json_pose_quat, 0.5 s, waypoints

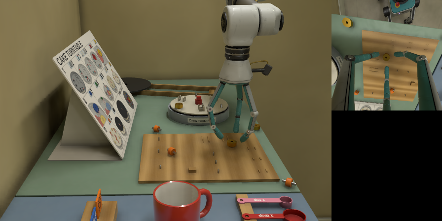R 392 -237 45, -1 0 -100, 71 71 0, 51, tips 0 -32 200, 28 16 200, -28 16 200. Base. Camera 910 558 459, -36 -87 -35, -92 38 -1
{"arm": {"position": [0.392, -0.237, 0.045], "rotation": [0.003, -0.383, -0.924, 0.000], "gripper": 0.051, "thumb": [0.000, -0.032, 0.200], "index": [0.028, 0.016, 0.200], "middle": [-0.028, 0.016, 0.200]}, "base": [0.000, 0.000, 0.000]}

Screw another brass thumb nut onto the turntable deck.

{"arm": {"position": [0.393, -0.238, 0.026], "rotation": [0.000, -0.383, -0.924, -0.003], "gripper": 0.025, "thumb": [0.000, -0.017, 0.200], "index": [0.016, 0.009, 0.200], "middle": [-0.015, 0.009, 0.200]}}
